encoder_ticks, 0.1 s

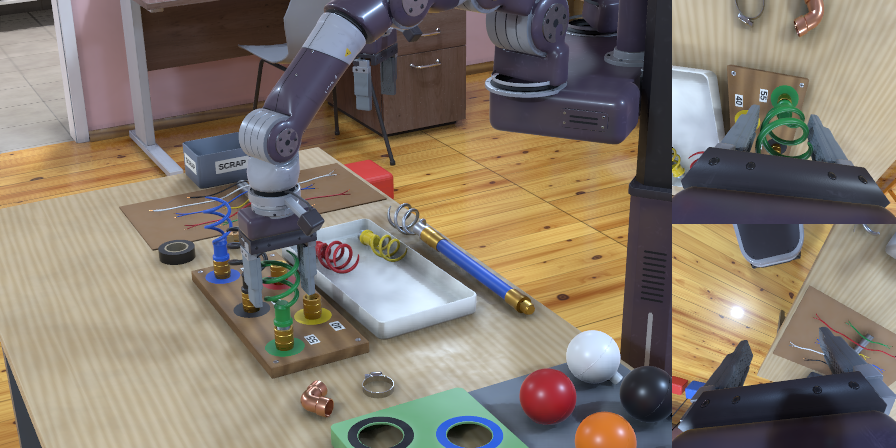R joints -31 31 19 94 0 36 31, 413 27 178, 0 0 -100, 0 100 0, 94. L joints 71 58 18 54 0 50 -108, 234 686 109, 0 -1 -100, 61 79 -1, 67. Torso joints 767. Camera -513 1854 803, 45 -80 -40, -88 -47 -4
1693,2401,2265,3120,2049,2454,2403,94,2854,2702,2254,2666,2048,2621,814,67,767

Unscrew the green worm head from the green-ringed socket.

1693,2401,2265,3120,2048,2454,2403,94,2854,2697,2259,2672,2049,2612,466,67,767
